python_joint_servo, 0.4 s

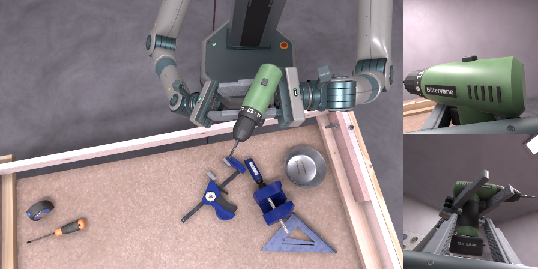R joints 24 25 -17 103 -18 40 -99, 623 -134 348, 25 66 71, 94 -35 -1, 57. L joints 61 8 -39 94 -89 47 -26, 647 -188 418, 10 -99 3, -100 -10 0, 55. Torso joints 625. Camera 909 -225 1050, -28 -2 -96, -3 100 -1
right.servo_j([0.427, 0.429, -0.295, 1.801, -0.320, 0.698, -1.732])
right.gripper.move(0.057)
left.servo_j([1.071, 0.137, -0.673, 1.647, -1.550, 0.817, -0.459])
left.gripper.move(0.055)
torso.move(0.625)

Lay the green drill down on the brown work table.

right.servo_j([0.445, 0.431, -0.310, 1.812, -0.329, 0.670, -1.723])
left.servo_j([1.083, 0.141, -0.678, 1.647, -1.555, 0.826, -0.448])
left.gripper.move(0.053)
